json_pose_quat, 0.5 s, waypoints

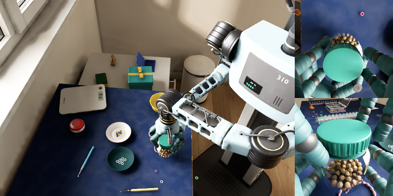R 397 -160 64, 88 41 -26, 42 -91 0, 60, tips 19 -37 131, 19 38 131, -19 38 131, -19 -38 131. L 401 -161 112, 0 1 -100, 82 -57 -1, 56, tips 19 36 130, 19 -36 131, -19 -36 131, -19 36 131. Camera 802 208 945, -43 -52 -74, -77 63 1
{"right": {"position": [0.397, -0.160, 0.064], "rotation": [0.132, -0.774, -0.172, -0.595], "gripper": 0.060, "thumb": [0.019, -0.037, 0.131], "index": [0.019, 0.038, 0.131], "middle": [-0.019, 0.038, 0.131], "ring": [-0.019, -0.038, 0.131]}, "left": {"position": [0.401, -0.161, 0.112], "rotation": [0.005, -0.886, -0.463, -0.001], "gripper": 0.056, "thumb": [0.019, 0.036, 0.130], "index": [0.019, -0.036, 0.131], "middle": [-0.019, -0.036, 0.131], "ring": [-0.019, 0.036, 0.131]}}

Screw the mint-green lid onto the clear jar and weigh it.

{"right": {"position": [0.397, -0.161, 0.064], "rotation": [0.132, -0.774, -0.173, -0.595], "gripper": 0.045, "thumb": [0.019, -0.023, 0.129], "index": [0.019, 0.016, 0.127], "middle": [-0.019, 0.016, 0.127], "ring": [-0.019, -0.016, 0.127]}, "left": {"position": [0.405, -0.154, 0.157], "rotation": [-0.012, -0.888, -0.460, -0.011], "thumb": [0.019, 0.037, 0.130], "ring": [-0.019, 0.037, 0.131]}}
